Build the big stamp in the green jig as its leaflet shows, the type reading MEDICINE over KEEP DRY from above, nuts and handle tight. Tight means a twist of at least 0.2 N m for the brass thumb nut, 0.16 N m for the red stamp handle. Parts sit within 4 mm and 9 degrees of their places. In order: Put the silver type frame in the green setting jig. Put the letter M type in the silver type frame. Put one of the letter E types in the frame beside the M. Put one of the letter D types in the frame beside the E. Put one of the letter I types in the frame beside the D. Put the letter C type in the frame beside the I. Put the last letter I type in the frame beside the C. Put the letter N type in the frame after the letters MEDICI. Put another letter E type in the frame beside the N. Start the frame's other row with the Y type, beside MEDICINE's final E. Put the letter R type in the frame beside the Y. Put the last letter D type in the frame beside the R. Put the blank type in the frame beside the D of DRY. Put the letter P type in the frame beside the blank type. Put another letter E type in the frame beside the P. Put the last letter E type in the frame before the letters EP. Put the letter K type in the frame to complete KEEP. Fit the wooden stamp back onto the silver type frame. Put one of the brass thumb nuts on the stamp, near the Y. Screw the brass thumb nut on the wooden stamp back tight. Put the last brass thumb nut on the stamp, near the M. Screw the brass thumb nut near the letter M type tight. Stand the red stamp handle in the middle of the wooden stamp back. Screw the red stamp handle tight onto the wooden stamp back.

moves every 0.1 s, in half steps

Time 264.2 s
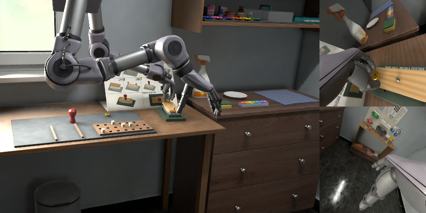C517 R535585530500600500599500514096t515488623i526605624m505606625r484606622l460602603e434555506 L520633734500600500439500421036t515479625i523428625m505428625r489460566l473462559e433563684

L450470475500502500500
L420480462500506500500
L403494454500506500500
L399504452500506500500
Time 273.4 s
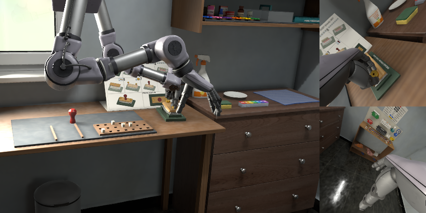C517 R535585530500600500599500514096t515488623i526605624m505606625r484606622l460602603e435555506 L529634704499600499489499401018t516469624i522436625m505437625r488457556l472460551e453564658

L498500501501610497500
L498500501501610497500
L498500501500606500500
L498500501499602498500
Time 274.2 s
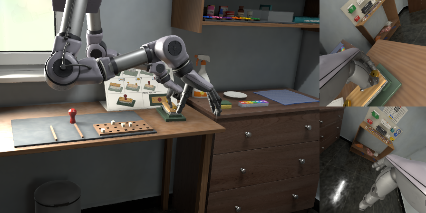C517 R535585530500600500599500514096t515488623i526605624m505606625r484606622l460602603e434555506 L528634704500600501401500511018t516469624i522436625m505437625r488457556l472460551e431565678

L499500503498610501500
L499500503498610501500
L501500502496610501500
L501500502496608501500
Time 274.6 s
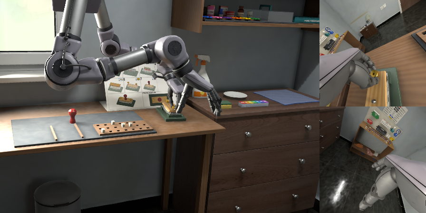C517 R535585530500600500599500514096t515488623i526605624m505606625r484606622l460602603e434555506 L528634704500600501440499580018t516469624i522436625m505437625r488457556l472460551e445559692

L501500502498606501500
L501500502498594501500
L501500502499580503500
L500500500499568503500
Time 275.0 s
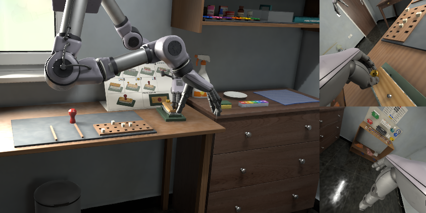C517 R535585530500600500599500514096t515488623i526605624m505606625r484606622l460602603e434555507 L528634704501600500503500600018t516469624i522436625m505437625r488457556l472460551e470549691

L499498498499540503500
L499498498499514503500
hold
Lt500485495i499508497m500509497
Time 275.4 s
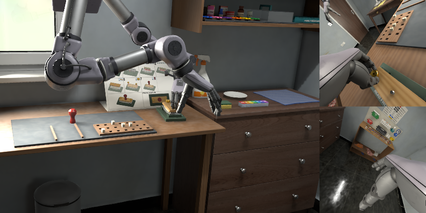C517 R535585530500600500599500514096t515488623i526605624m505606625r484606622l460602603e434555506 L528634704500600500514500599018t516469624i522436625m505437625r488457556l472460551e480543690

Lt500489497i500505498m500506498
L502500499500496500500t500497499i500502499m500502499
L502500499500488500500t500499500i500499500m500499500
L500500500500472500500t500500499
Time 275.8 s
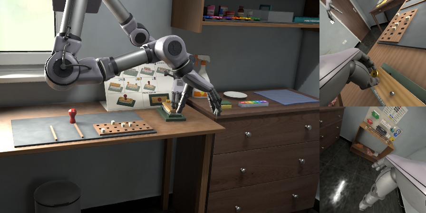C517 R535585530500600500599500514096t515488623i526605624m505606625r484606622l460602603e434555506 L529634704500600500507500600021t516471625i522435625m505435625r488457556l472460551e478545690

L500502500500452500500t500500499i500499500m500499500
L498502501500424500500t500501500i500499500m500499500
L498500501500404500500t500502500i500497500m500497499
L497500499499396498500m500498500
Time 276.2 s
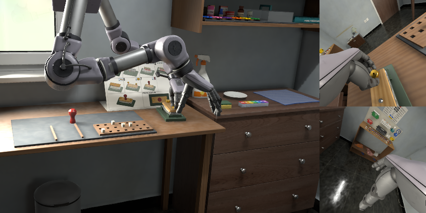C517 R535585530500600500599500514096t515488623i526605624m505606625r484606622l460602603e435555506 L528634704499600501450499586025t515473624i522433625m505433625r488457556l472460551e456555693

L499500498499392498500
L501500497501390497500t500501500r500502504l500501504
L501500497501392497500i500501500r500503506l501502505
L501500497501394497500r500503507l501502506
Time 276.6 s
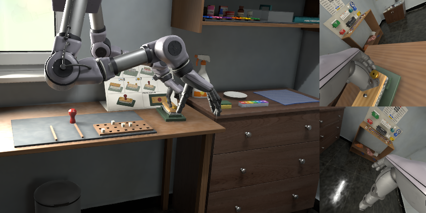C517 R535585530500600500599500514096t515488623i526605624m505606625r484606622l460602603e434555506 L528634704499600499403499523027t515474624i522432625m505432625r489460560l473462555e435562686

L502500499502396499500r500501506l500501504
L502500499503400498500l500500503
L502500499503400498500r500499502
L501502497503400501500
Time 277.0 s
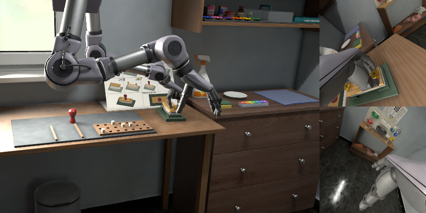C517 R535585530500600500599500514096t515488623i526605624m505606625r484606622l460602603e434555506 L528634704500600498414499450027t515474624i522433625m505433625r489460565l473462559e432566669

L503502498503398501500r500500501
L504500499503396501500
L503500501503394501500
L503500501504394502500
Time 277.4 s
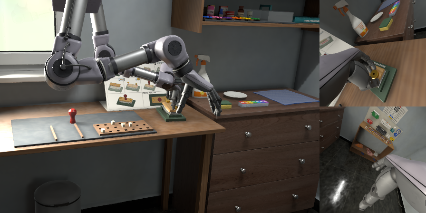C517 R535585530500600500599500514096t515488623i526605624m505606625r484606622l460602603e434555506 L528634704501600499474499403027t515474624i522433625m505433625r489460566l473462559e443566659

L503500501502392503500
L503498501502392503500l500500501
L501498502502394503500
L503498501501392502500
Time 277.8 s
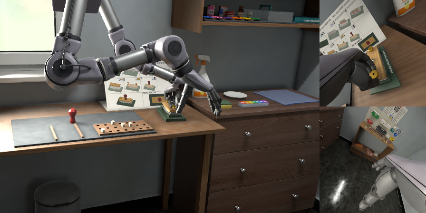C517 R535585530500600500599500514096t515488623i526605624m505606625r484606622l460602603e434555506 L529635704501600500553499415027t515474624i522433625m505433625r489460566l473462560e465559659

L503498501499392503500
L500496500501424504500
L498494501501468504500
hold
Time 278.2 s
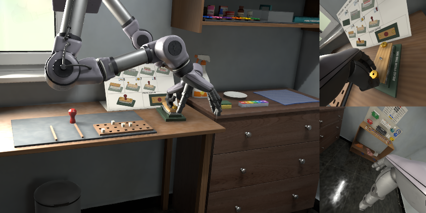C517 R535585530500600500599500514096t515488623i526605624m505606625r484606622l460602603e434555506 L529634704500600501585500447027t515474624i522433625m505432625r489460566l473462560e484548665

hold
Li500499501m500501500
L500500500500504500500t500497501i500502501m500505500
L497500499498506501500t500496500i500504500m500505500
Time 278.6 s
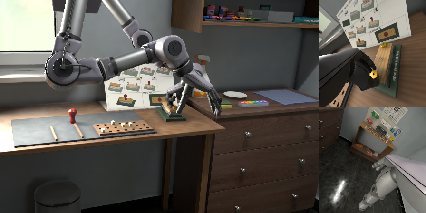C517 R535585530500600500599500514096t515488623i526605624m505606625r484606622l460602603e434555506 L529634704500600500583500445024t515473625i522433626m505435626r489460566l473462560e484548665

L497500499498514501500t500495500i499507500m500506500
L500500500500526500500t500499500i499506500m500506500
L500500500499554498500t500494499i500503499m500503499l500500499
L502502499499586498500t501484495i500506497m500506496r500499498l500500497
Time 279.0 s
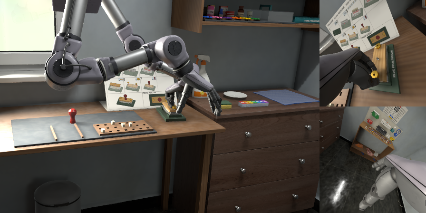C517 R535585530500600500599500514096t515488623i526605624m505606625r484606622l460602603e434555506 L529634704500600499562499422020t515472625i522436626m505438626r489460566l473462559e475554662

L501502497502604499500t502476492i499510496m500509495r500500497
L501500497502608499500t502477492i499511496m500510495r500500497l500500497
L499500498502610499500i499513496m500511495r500500497l500500498
L500500500499610498500r500500497l500500498
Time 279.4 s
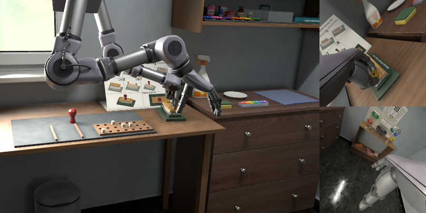C517 R535585530500600500599500514096t515488623i526605624m505606625r484606622l460602603e435555506 L529634704499600500486500401018t516470624i522436625m505438625r489460562l473462556e452564658

L500500500499612498500r500500497l500500498
L498500501501610497500r500500497l500500498
L497500499501608497500
L497500499499604498500r500499497l500499498
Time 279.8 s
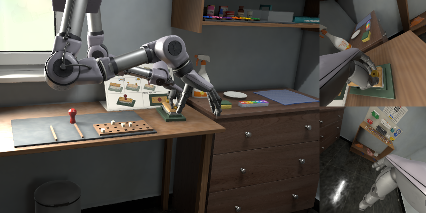C517 R535585530500600500599500514096t515488623i526605624m505606625r484606622l460602603e435555506 L528634704499600501418500443018t516469624i522436625m505438625r489460558l473462553e435567664

L498500501499600498500
L500500500499600498500
L498500501497600499500r500499499l500499499
L498500501497602499500
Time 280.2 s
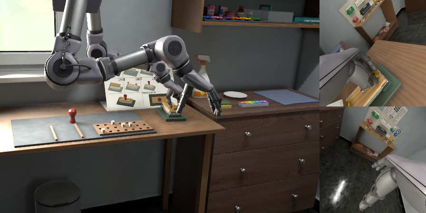C517 R535585530500600500599500514096t515488623i526605624m505606625r484606622l460602603e434555506 L528634704500600501401500514018t516469624i522436625m505438625r488458556l472461552e431565678

L498500501498606501500
L498500501498608501500
L499500503497608502500
L499500503497610502500
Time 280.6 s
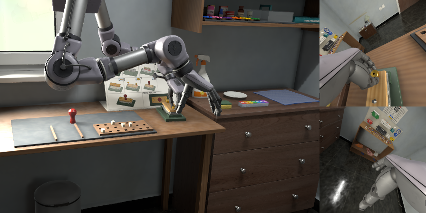C517 R535585530500600500599500514096t515488623i526605624m505606625r484606622l460602603e434555506 L528634704500600502434499575018t516469624i522436625m505438625r488458556l472460551e446559691

L499500503498606501500
L500500500498594501500
L500498500498580501500
L500498500499564503500
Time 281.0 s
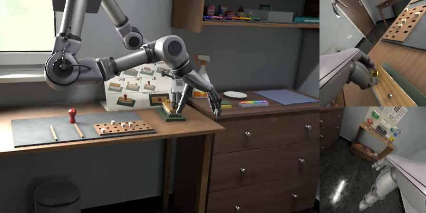C517 R535585530500600500599500514096t515488623i526605624m505606625r484606622l460602603e434555507 L528634704502600500504500600018t516469624i522436625m505438625r488458556l472460551e471549691

L500498500499538503500
hold
Lt500483494i499511497m500508497r500499500l500499499
Lt499485495i499509497m500507497
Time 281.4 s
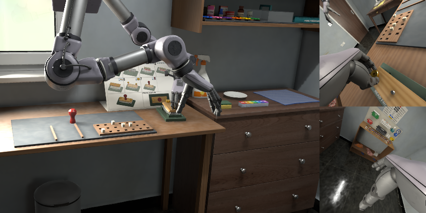C517 R535585530500600500599500514096t515488623i526605624m505606625r484606622l460602603e434555506 L528634704501600500514500599018t515470624i522436625m505438625r488458556l472460551e480544690

Lt500490497i500506498m500505498
L498498501500496500500t501497500i500501500m500501500r500501500l500501501
L498498501500488500500t501500500i500499500m500500499
L498500501500470500500t501500500m500500499
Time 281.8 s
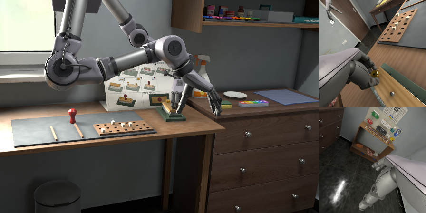C517 R535585530500600500599500514096t515488623i526605624m505606625r484606622l460602603e434555506 L528634704500600500507500600021t515472625i522434626m505437625r488458556l472461551e477546690

L500502500500448500500i500499500m500500499
L497502499500422500500t501500500i500499500m500499500
L497500499500402500500t501502500i500497500m500497500
L496500498499392498500t501503499m500497500
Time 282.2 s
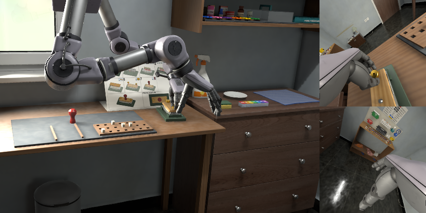C517 R535585530500600500599500514096t515488623i526605624m505606625r484606622l460602603e435555506 L528634704499600501448499585025t516473625i522432625m505434625r488458556l472461552e455556692

L499500498499390498500t500502500
L501500497499392498500i500501500r500500501
L501500497501392497500i500501500r500501503l500501502
L501500497501392497500r500501505l500501505
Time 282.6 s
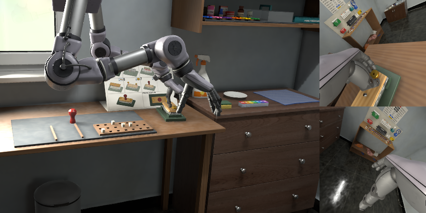C517 R535585530500600500599500514096t515488623i526605624m505606625r484606622l460602603e435555506 L528634704498600500402499522027t516475625i522432625m505433625r488459558l473461553e435563685

L501500497501396497500t499500500r500501505l500502505
L503500498503398498500r500501505l500501504
L502500496503400498500m500499500r500500504l500500503
L502500496502402499500r500500503l500500502
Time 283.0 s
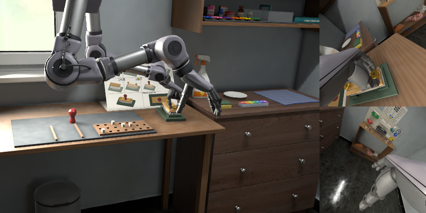C517 R535585530500600500599500514096t515488623i526605624m505606625r484606622l460602603e434555506 L528634704500600499414499449027t515474624i522432625m505432625r489460564l473462558e432566668

L502500499503400501500r500500502
L503500501503394501500l500500501
L503500498503394501500r500500501
L502500499503394501500
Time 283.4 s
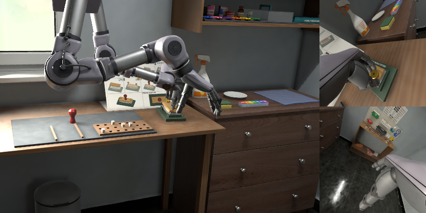C517 R535585530500600500599500514096t515488623i526605624m505606625r484606622l460602603e434555506 L528634704500600499477499403028t515474624i522432625m505432625r489460566l473462559e444566659

L503500501503394501500
L503500501502392503500
L503498501499392503500
L503498501499392503500
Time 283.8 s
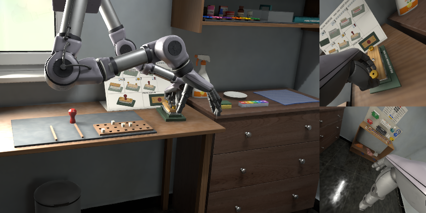C517 R535585530500600500599500514096t515488623i526605624m505606625r484606622l460602603e434555506 L529635704501600499555499416028t515474624i522432625m505432625r489460566l473462559e466559659

L498498501501396504500
L500496500501428504500
L498496501499470503500
hold
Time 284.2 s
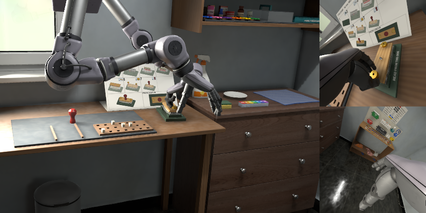C517 R535585530500600500599500514096t515488623i526605624m505606625r484606622l460602603e434555506 L528634704500600500584500446028t515474624i522432625m505432625r489460566l473462559e483548665

hold
L503498501500500500500t500498500i500501500
L502498499500502500500t500495500i500505500m500504500
L499500498500506500500t500495500
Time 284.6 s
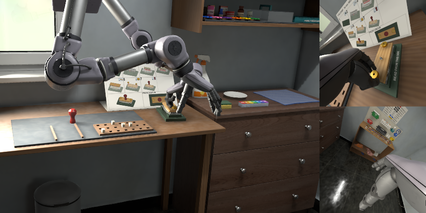C517 R535585530500600500599500514096t515488623i526605624m505606625r484606622l460602603e434555506 L529634704500600500584500445023t515472625i522435626m505434625r489460566l473462559e483548665

L497500499500516500500t500499500i499506500m500504501
L497500499500528500500i500501500m500504501
L499502498500556500500m500505500
L502502499500588500500m500506499
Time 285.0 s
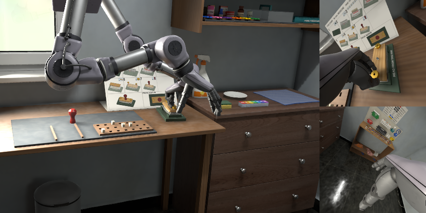C517 R535585530500600500599500514096t515488623i526605624m505606625r484606622l460602603e434555506 L528634704500600499561500421021t515473625i522435626m505438626r489460566l473462559e475554662

L499502498502606499500t500492498i499507498m500503498
L502500499501610497500t501484496i499512497m500505498r500500497l500500498
L501500497499610498500t502476492i499515495m500508496
L501500497501610497500i499515495m500509496r500500497l500500497
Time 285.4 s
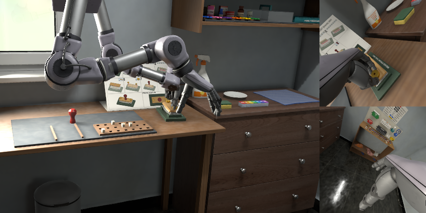C517 R535585530500600500599500514096t515488623i526605624m505606625r484606622l460602603e435555506 L528634704499600499484499401017t515470624i522436626m505440625r489460563l473462558e451564658

L499500498501612497500i499516495m500510496r500500497
L499500498499610498500i499517495l500500498
L501500497499604498500r500500497l500500498
L501500497499604498500r500499497l500500498
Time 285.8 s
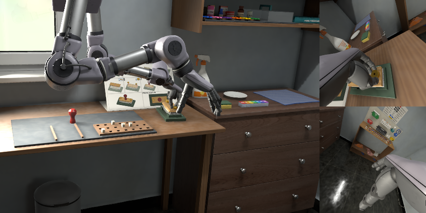C517 R535585530500600500599500514096t515488623i526605624m505606625r484606622l460602603e435555506 L528634704499600501418500443017t514470624i522436626m505440625r489460560l473462555e434567664

L499500498499600498500
L498500497497602499500r500499497l500499498
L498502497497600499500
L496502498497602499500
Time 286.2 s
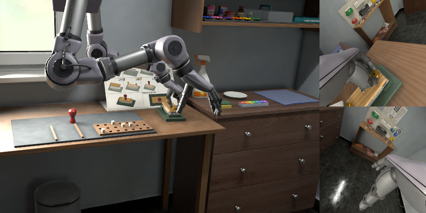C517 R536585530500600500599500514096t515488623i526605624m505606625r484606622l460602603e434555506 L528634704500600502400500506017t514470624i522436626m505440625r488459557l473461553e431565679

L496500498497606502500t505478492r500499499l500499498
L496502498497606502500
L496502501497610502500
L496500501497610502500
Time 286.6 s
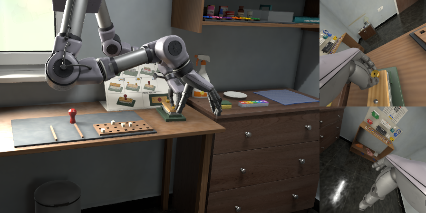C517 R536585530500600500599500514096t515488623i526605624m505606625r484606622l460602603e434555506 L529634704501600501444499583017t515470624i522436626m505440625r488458556l472460551e446559692

L496502501498604504500
L496502501499592503500
L494500502499582503500
L494500502499560503500
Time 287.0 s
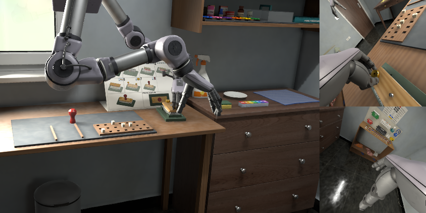C517 R536585530500600500599500514096t515488623i526605624m505606625r484606622l460602603e434555507 L529634704501600500507500600017t515470624i522436626m505440625r488458556l472460551e473548691

L496500501499530503500
L496500501
hold
hold
L498500501500500500500
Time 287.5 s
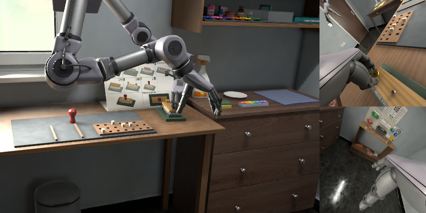C517 R536585530500600500599500514096t515488623i526605624m505606625r484606622l460602603e434555506 L528634704500600499515501599017t515470624i522436626m505440625r488458556l472460551e480543690

hold
hold
hold
L498502501501494502500t504481494i499514495m500507497l500499500
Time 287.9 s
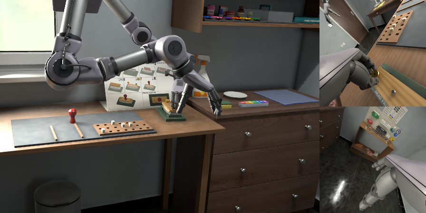C517 R536585530500600500599500514096t515488623i526605624m505606625r484606622l460602603e434555506 L528634704500600499515501599017t515470624i522436626m505440625r488458556l472460551e480543690

L497502502503488501500t501492498i499506498m500503499
L497502502502472499500t500501500i500499500m500499500l500501500
L497502502500452500500l500501500
L497502502500426500500i500499500
